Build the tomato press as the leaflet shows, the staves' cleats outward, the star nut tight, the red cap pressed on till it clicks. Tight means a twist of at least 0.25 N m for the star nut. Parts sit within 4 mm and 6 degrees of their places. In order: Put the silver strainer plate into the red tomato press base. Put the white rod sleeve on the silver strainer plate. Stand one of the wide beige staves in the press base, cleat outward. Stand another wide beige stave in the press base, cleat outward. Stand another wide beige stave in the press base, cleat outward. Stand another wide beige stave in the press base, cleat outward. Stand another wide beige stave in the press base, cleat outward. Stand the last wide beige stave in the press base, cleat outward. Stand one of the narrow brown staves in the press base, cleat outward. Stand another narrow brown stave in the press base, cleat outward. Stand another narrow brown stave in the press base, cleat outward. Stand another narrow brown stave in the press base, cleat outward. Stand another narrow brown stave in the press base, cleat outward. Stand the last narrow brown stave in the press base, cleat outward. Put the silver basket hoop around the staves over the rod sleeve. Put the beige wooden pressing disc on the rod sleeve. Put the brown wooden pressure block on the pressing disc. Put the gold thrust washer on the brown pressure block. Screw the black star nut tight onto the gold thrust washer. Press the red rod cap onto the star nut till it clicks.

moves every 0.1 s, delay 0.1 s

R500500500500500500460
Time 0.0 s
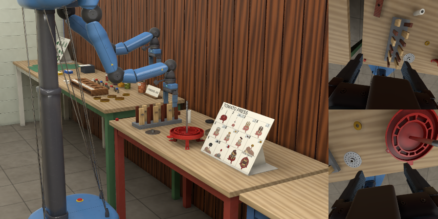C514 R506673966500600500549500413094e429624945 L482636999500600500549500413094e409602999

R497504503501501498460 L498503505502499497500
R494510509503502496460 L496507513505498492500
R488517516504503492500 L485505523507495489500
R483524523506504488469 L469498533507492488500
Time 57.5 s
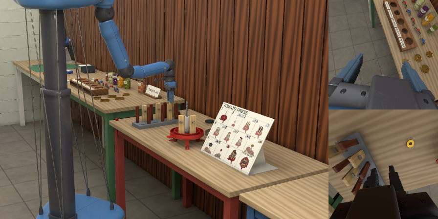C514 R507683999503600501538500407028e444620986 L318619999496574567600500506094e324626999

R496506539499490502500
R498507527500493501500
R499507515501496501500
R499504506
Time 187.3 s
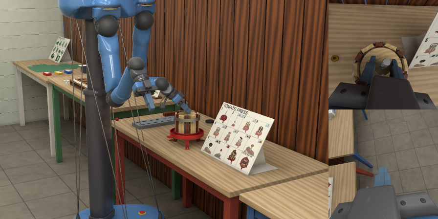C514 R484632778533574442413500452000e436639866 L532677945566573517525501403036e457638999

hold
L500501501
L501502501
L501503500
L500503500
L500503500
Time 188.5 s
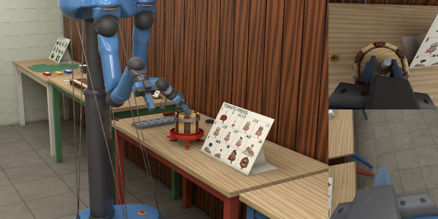C514 R484632778533574442413500452000e436639866 L532678945566573517525501403036e457638999

hold
L500501500500500500512
hold
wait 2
L499500500
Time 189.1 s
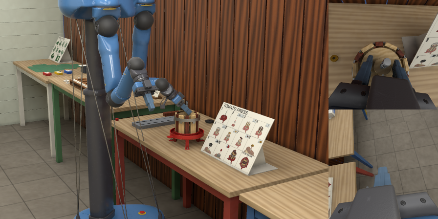C514 R484632778533574442413500452000e436639866 L532678945566573517525501403048e457638999

L493494498
L487486497500500500510
L483480496
L481476496500500501500
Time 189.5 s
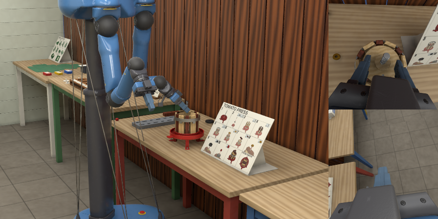C514 R484632778533574442413500452000e436639866 L527672944566573517525501403058e459638999

L489469502499498504500
L499463510498496508500
L508468519497495511500
L514478526496495512500
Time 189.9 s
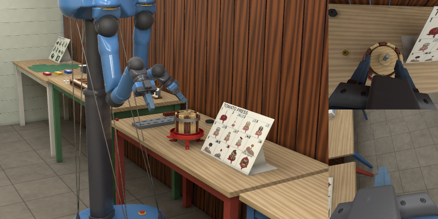C514 R484632778533574442413500452000e436639866 L526658948557580518529500404058e458639999

L516488532496494512500
L515496536496494512500
L514503539496495511500
L513508541496495511500
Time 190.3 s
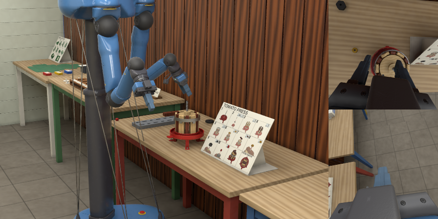C514 R484632778533574442413500451000e436639866 L533655964540590516536500407058e453640996

L511512543496496510500
L510515545496496510500
L508518548496496509500
L507521552497496509500
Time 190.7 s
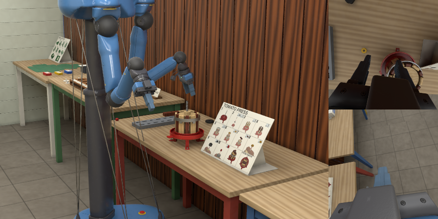C514 R484632778533574442413500451000e436639866 L538661983525596511542500409058e452640987

L504524556497496508500
L502525559497497507500
L498526560498497505500
L495526560500498503500
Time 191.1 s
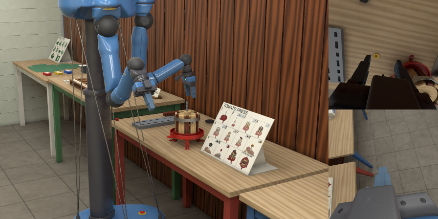C514 R484632778533574442413500451000e436639866 L539671999514599507546499411058e459641982

L491526559501499501500
L488525559
L485525559502500498500
L483525559503500496500
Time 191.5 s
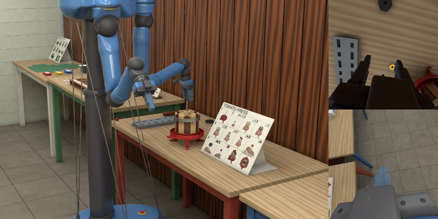C514 R484632778533574442413500451000e436639866 L534682999515599507546499411058e464642982

L482525558504501496500
L481524558504501495500
L480524558504501494500
L479524557505502494500
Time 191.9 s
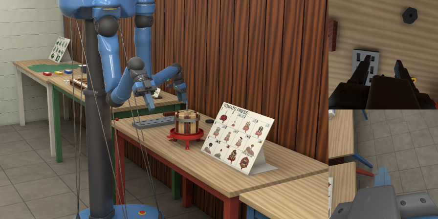C514 R484632778533574442413500451000e436639866 L526692999523597511545499411058e469642987

L479524557505502493500
L480524558505502493500
L482524557504501493500
L483524556504501493500
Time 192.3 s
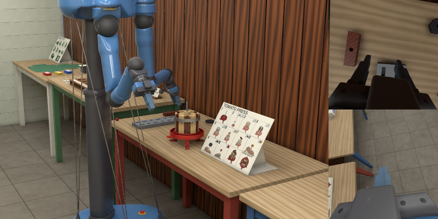C514 R484632778533575442413500451000e436639866 L518701999534593515542499409058e473640999

L485523549504501494500
L488521540503501495500
L492517528502501497500
L496514517502500498500
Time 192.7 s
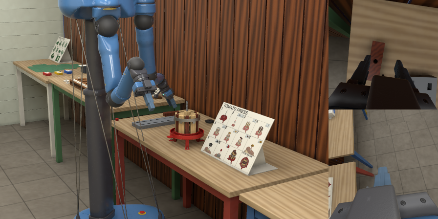C514 R484631778533574442413500451000e436639866 L512710999542589518541499409058e474635999

L498509507
hold
L500501500
hold
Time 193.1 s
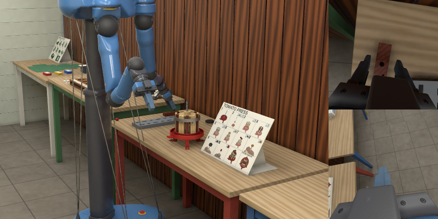C514 R484632778533574442413500452000e436639866 L512712999543588519541500409058e474634999

hold
L501507500
L501515500
L501520500
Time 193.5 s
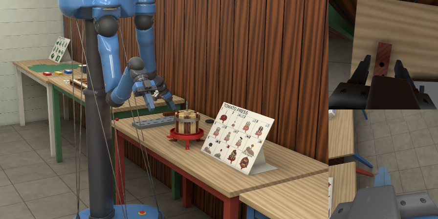C514 R484632778533574442413500452000e436639866 L512715999543588519541500409058e474634999

L500522500
L500517500
L500511500
L500506500
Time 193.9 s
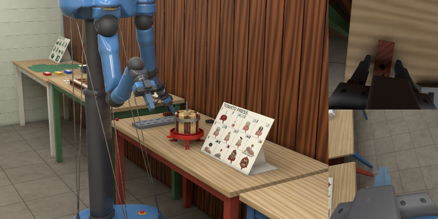C514 R484632778533574442413500451000e436639866 L512722999543588519541500409058e475632999

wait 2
L500501500500500500460
L500501500500500500460
L500500500500500500460
hold
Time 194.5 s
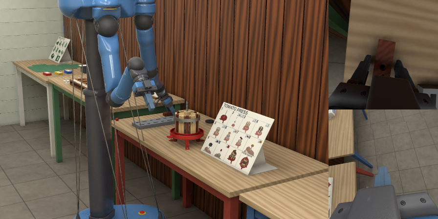C514 R484632778533574442413500452000e436639866 L512723999543588519541500409052e475631999

L500501500500500500460
L500501500500500500490
L500501500500500500490
L500501500500500500490
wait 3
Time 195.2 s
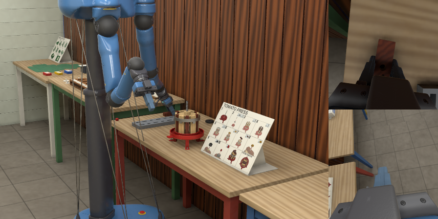C514 R484632778533574442413500452000e436639866 L512723999543588519541500409037e475631999

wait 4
L500502501
hold
hold
hold
L501493498500501500500
L503483493499502501500
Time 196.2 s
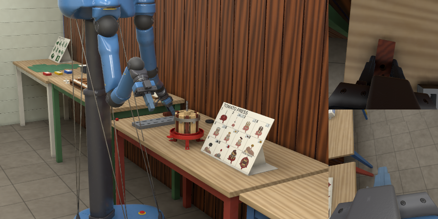C514 R484632778533574442413500452000e436639866 L512723999543588519541500409037e475632999

L508476479499507502500
L513474463499511503500
L517473451499514504500
L519473445499517504500
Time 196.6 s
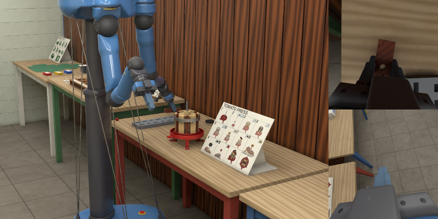C514 R484631778533574442413500452000e436639866 L516712999541590513529501404037e474638999

L520473444499518504500
L521473444498519505500
L522474444499519505500
L522473445499519504500
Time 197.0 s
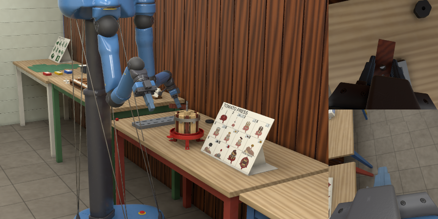C514 R484632778533574442413500452000e436639866 L525700999536593502503501400037e472641994

L521473444499518504500
L520473444500518503500
L519473444500518502500
L518472443500518502500
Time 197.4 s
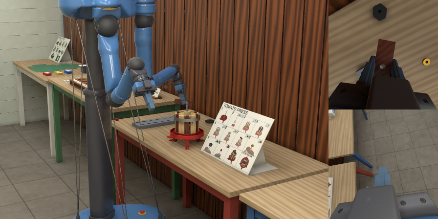C514 R484632778533574442413500452000e436639866 L533687999530595493476501403037e468642985

L517473443500517501500
L516474442499517500500
L514474441498516499500
L512475440498515498500
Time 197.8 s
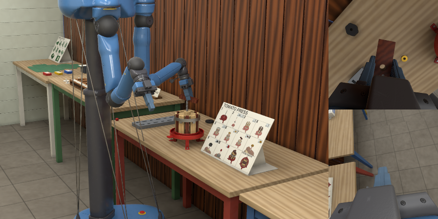C514 R484632778533574442413500452000e436639866 L540675999526596487452501412037e463641981

L509476440498515497500
L507476438497514497500
L504477437496514497500
L501478437496514497500
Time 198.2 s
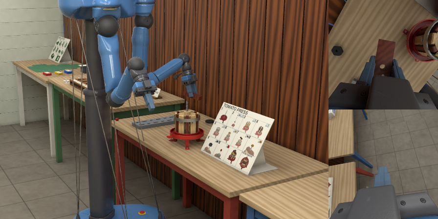C514 R484632778533574442413500452000e436639866 L543664993525594479435501424037e458641982

L496480437495513496500
L492482437495513496500
L487484438495513497500
L483487440495512497500
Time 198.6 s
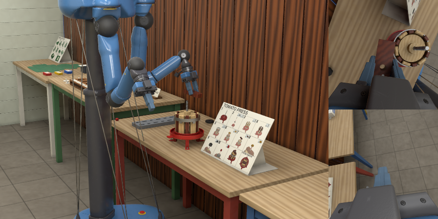C514 R484632778533574442413500452000e436639866 L540656966525592469421501438037e455641986

L482494448495510497500
L484500459496508498500
L488506472497506499500
L493510484498504499500
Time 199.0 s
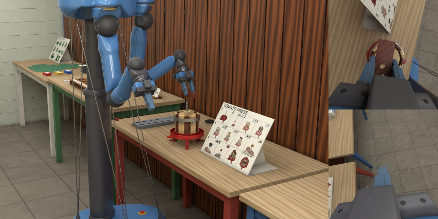C514 R484632778533574442413500452000e436639866 L533654946524589462414501449037e452640990

L497508493
hold
hold
L500501500
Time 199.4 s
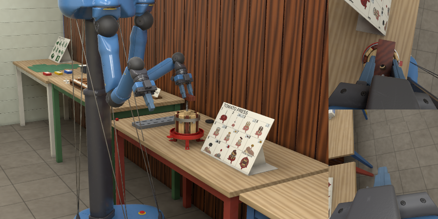C514 R484632778533574442413500452000e436639866 L531656943523589460413501451037e450640991

L500502500499500500500
L500504500
L500505500
L500505500
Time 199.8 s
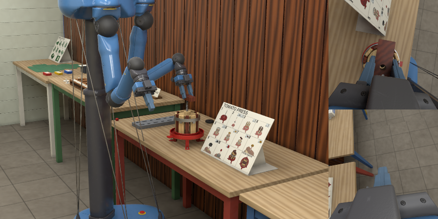C514 R484632778533574442413500452000e436639866 L531657943523588459413500451037e450640992

L500505500
L500505500
L500505500
L500506501
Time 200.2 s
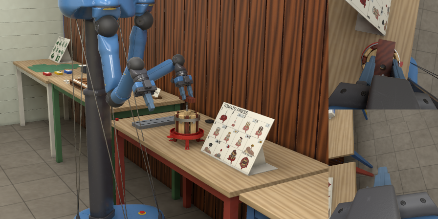C514 R484632778533574442413500452000e436639866 L531659943523588459413500451037e449639992

hold
hold
hold
L501507500
L501514500
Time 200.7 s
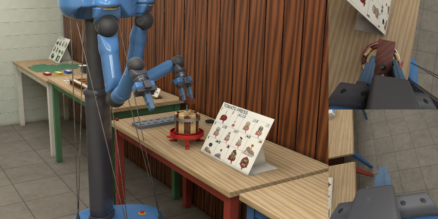C514 R484632778533574442413500452000e436639866 L531660943523588459413500451037e448639992

L500517500
L500517501
L500518501
L500517500
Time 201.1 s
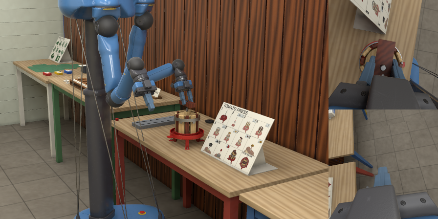C514 R484632778533574442413500452000e436639866 L531668943523588459413500451037e445638993

L500513500
L500510501
L500506501
hold
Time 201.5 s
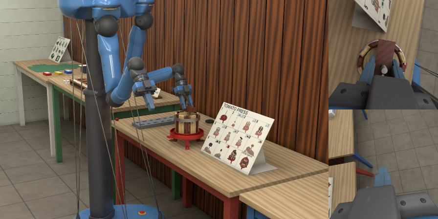C514 R484632778533574442413500452000e436639866 L531673943523588459413500451037e444638994

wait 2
L501501500
L501502500
L501503500
L501504500
